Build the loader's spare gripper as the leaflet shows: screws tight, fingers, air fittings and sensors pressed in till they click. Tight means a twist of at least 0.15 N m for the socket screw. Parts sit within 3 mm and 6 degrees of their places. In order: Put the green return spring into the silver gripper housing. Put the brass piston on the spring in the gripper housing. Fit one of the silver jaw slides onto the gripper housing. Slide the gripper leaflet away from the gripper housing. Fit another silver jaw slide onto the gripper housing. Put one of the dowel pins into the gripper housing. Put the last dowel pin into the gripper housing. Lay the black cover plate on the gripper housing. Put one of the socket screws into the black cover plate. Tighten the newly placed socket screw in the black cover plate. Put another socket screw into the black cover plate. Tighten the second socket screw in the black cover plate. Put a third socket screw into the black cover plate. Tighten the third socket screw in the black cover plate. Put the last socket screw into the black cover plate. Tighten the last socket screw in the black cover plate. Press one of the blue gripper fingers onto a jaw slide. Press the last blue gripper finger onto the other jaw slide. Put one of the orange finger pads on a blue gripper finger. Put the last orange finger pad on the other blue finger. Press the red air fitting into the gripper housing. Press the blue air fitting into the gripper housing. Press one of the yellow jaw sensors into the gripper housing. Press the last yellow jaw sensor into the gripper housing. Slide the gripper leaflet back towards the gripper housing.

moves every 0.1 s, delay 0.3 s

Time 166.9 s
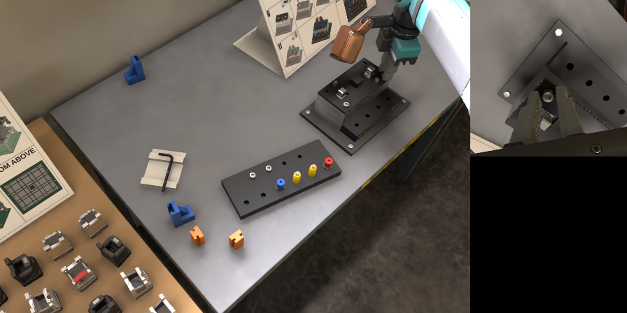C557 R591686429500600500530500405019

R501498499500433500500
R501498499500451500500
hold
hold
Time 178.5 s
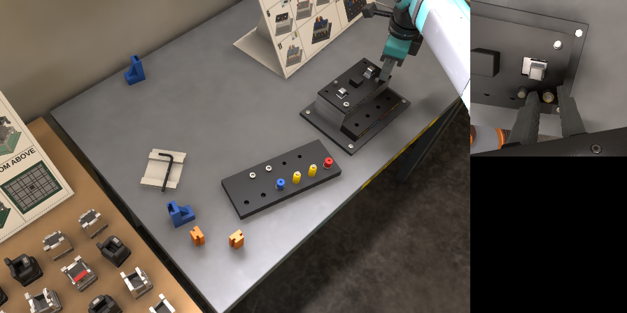C557 R591686429500600501542499591022

R499477497500498500500
R497476496500496500500
R490480491500488500500
R480486483500478500500
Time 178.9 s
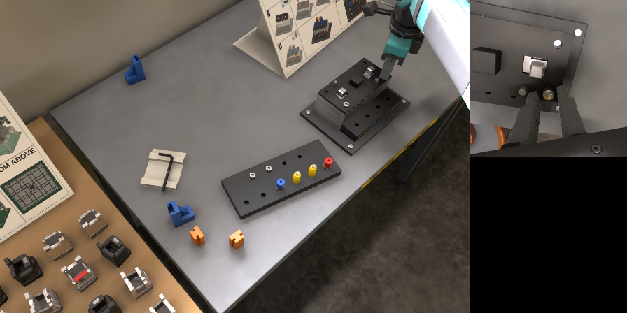C557 R591683429500600501542499591022

R470489475500467500500
R461492468500458500500
R458494465500453500500
R456495463500451500500
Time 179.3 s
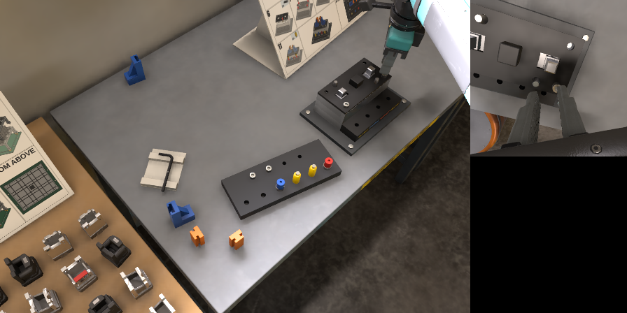C557 R587678426500600501527499596022

R456496462500450500500
R455497462500450500500
R455497463500450501500
R455498463500451501500
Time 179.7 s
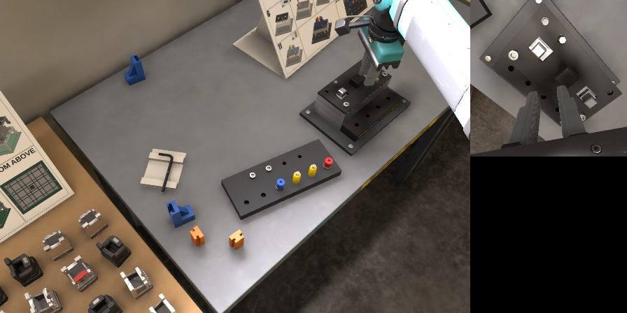C557 R572676413500600501468499595022

R455498463500451501500
R455499462500451501500
R455499463500450501500
R456501463500450501500
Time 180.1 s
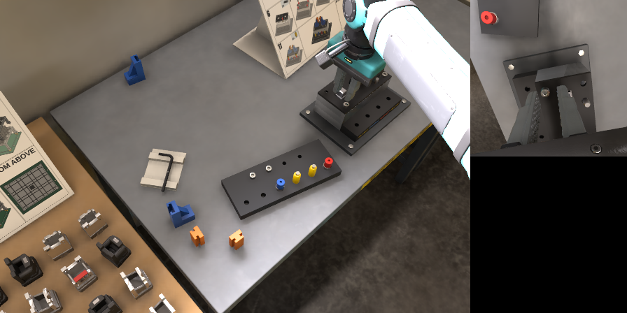C557 R557676401500600500422500563022

R456502463500450501500
R455505463500451500500
R455508463500451500500
R455512463500451501500
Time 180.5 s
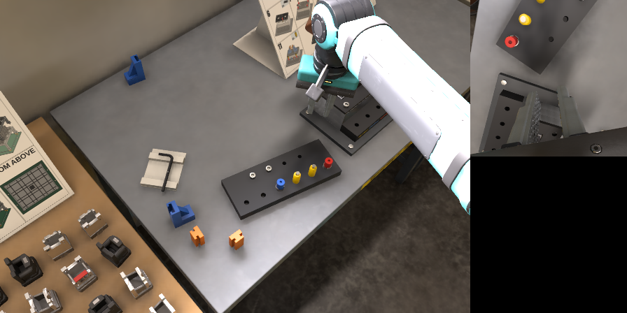C557 R544676391500600500402500517022

R459518465499454501500
R464525469499460501500
R473528477500470501500
R484527486500482501500
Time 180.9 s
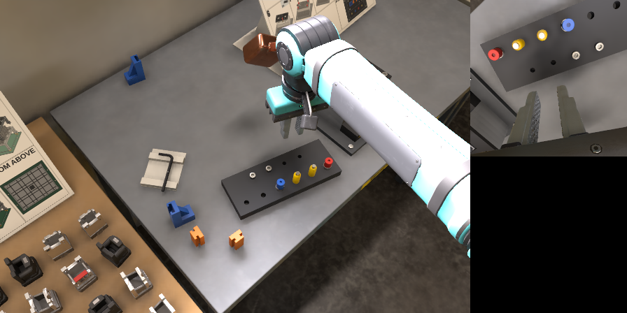C557 R528680378500600500410500456022

R493519493
R498511497
hold
R500500499500500500500
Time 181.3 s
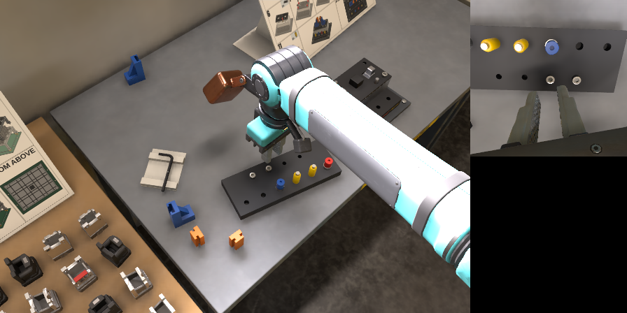C557 R521689372500600500425500434022

hold
hold
R500506499500500500504
R500513499
R500521499
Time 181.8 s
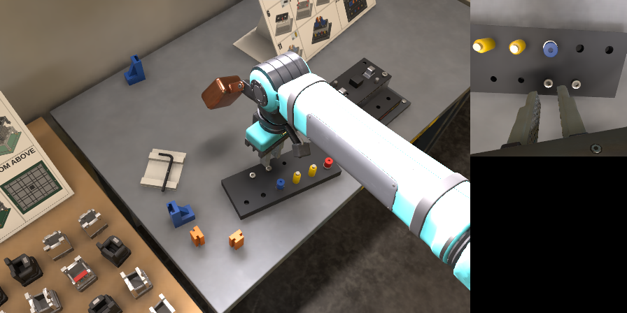C557 R521691372500600499426499433022

R500524499
R500522499
R500517499
R500510499
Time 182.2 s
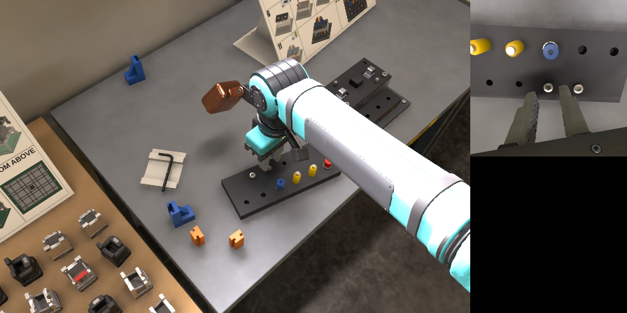C557 R520695372500600499426499433026

hold
hold
hold
R501499498500500500474
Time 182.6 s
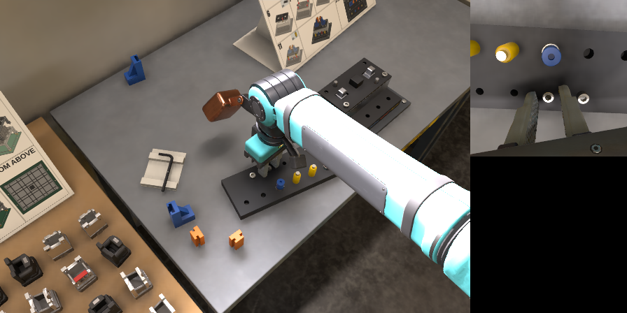C557 R520701372500600499426499433026

hold
hold
R500499499
hold
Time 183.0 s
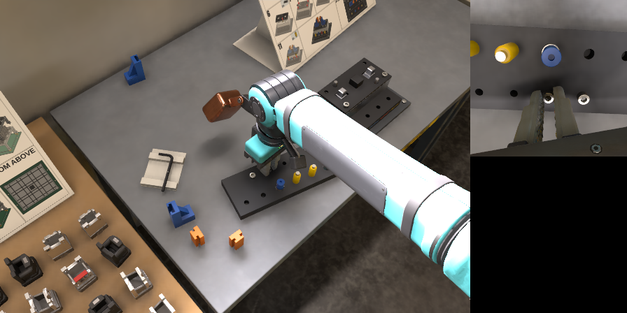C557 R521701372500600499426499433012

hold
R500497499
R500487499
R500475499
R501460500500498500500
R503452502500494500500
R508453509500484500500
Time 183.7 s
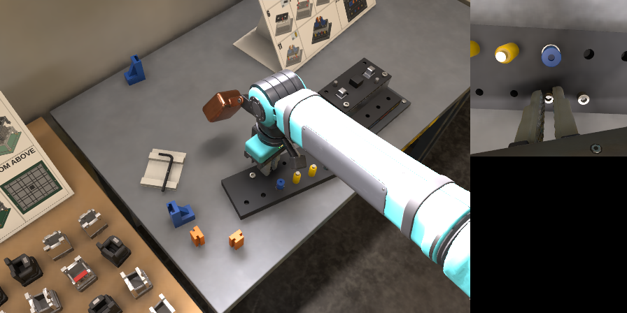C557 R520700372500600499426499433012

R514460515500473500500
R520470523500462500500
R523478527500455500500
R525485530500451500500
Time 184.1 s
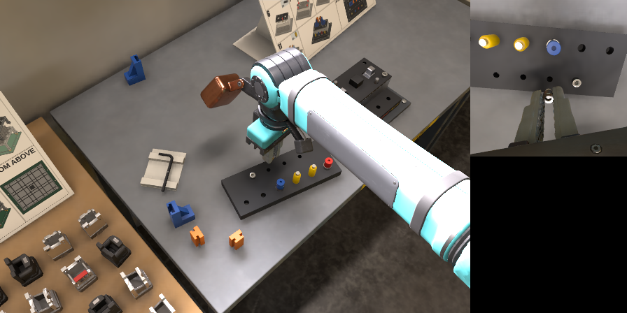C557 R522685374500600499433499426012

R526490530500450500500
R526493530500449500500
R526495530500449500500
R525497531500449499500
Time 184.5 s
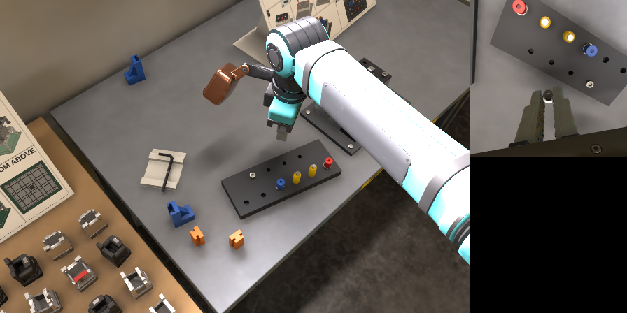C557 R528679381500600499470499405012

R525498531500449499500
R526498531501449499500
R526499530500449500500
R526499530500449500500
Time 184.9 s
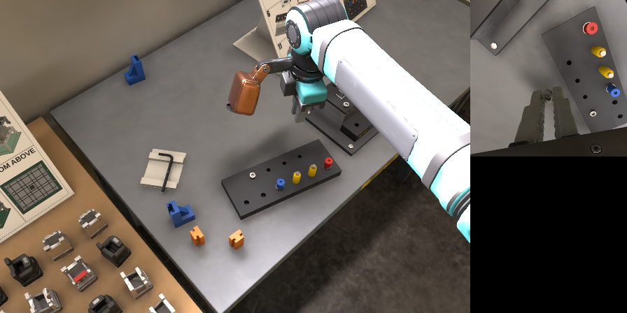C557 R537677393500600499535499406012

R525500530500449500500
R525502530501449499500
R524503529501451499500
R522504525501457499500
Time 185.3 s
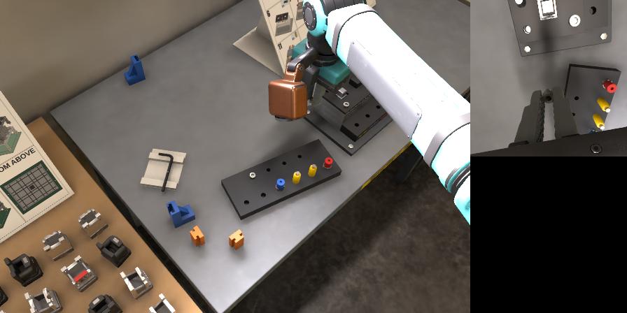C557 R545677402500600499576499435012

R517506520500465500500
R512508513500477500500
R506510506500487500500
R502507502
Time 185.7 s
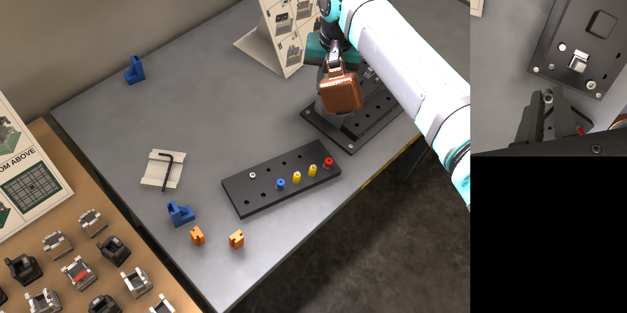C557 R553679413501600500600499491012

hold
R501500499
hold
hold
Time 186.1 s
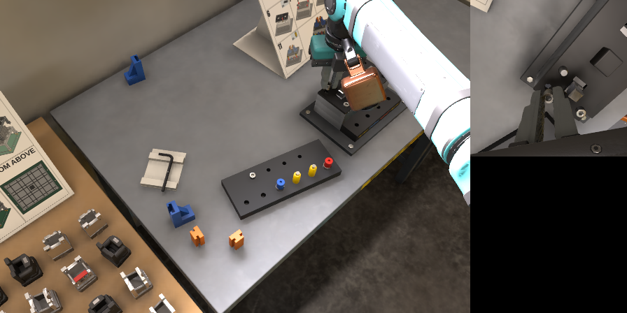C557 R555682416501600500600499507012

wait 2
R499500499
R499502499
R499503499
R500504499
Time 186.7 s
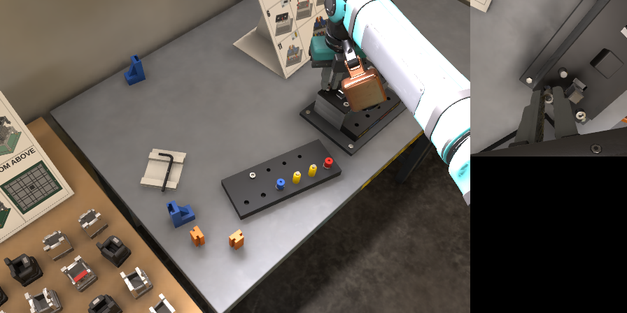C557 R556682416501600500600499507012

R501504498
R501505498
R500504498
R500503499
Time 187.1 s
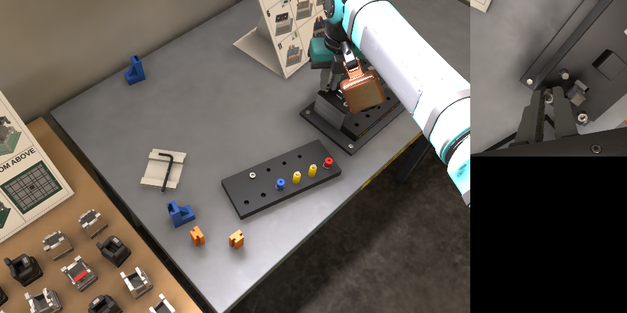C557 R555684416501600500600499507012

hold
hold
R500500499500510500500
R500500499500521500500
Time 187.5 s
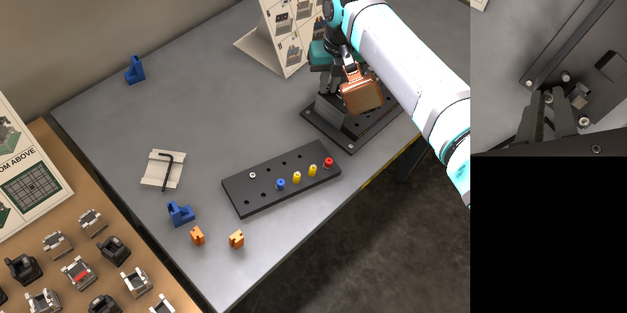C557 R555686416501600500600499507012

R500500499500540500500
R500500499500555500500
R501501499500567500500
R501501499500571500500
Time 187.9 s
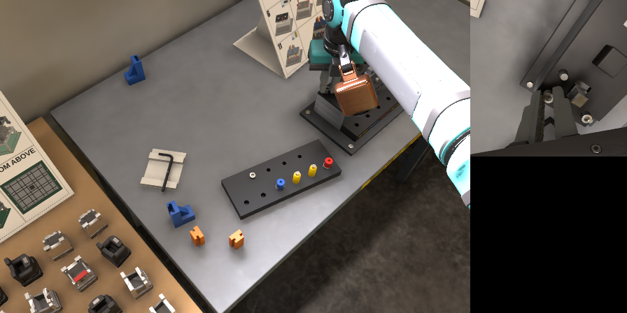C557 R555686416501600500600499494012

R501501499500572500500
R501501498500572500500
R501501498500572500500
R501501498500572500500
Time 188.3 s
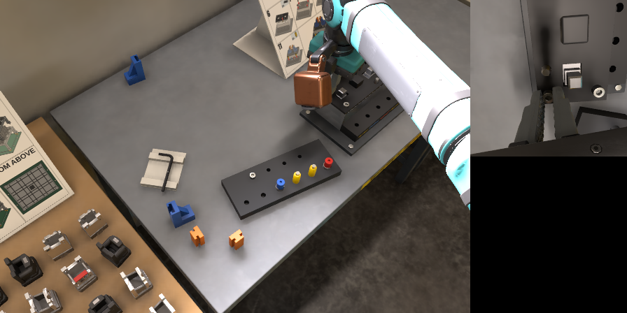C557 R555686416500600499563499422012

R501501498500572500500
R501501498500572500500
R501501498500572499500
R501501498500572499500
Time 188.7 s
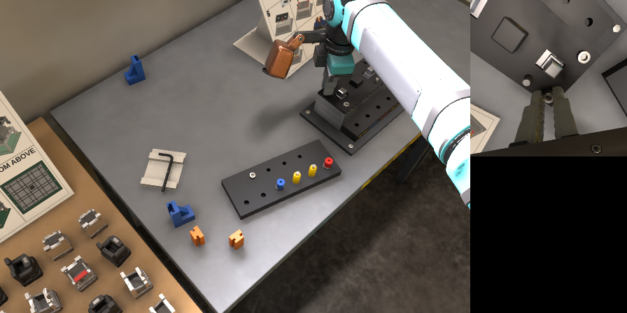C557 R555686416500600499487499401012

R501501498500572499500
R501501498500572500500
R500501498500572500500
R500501498500572500500
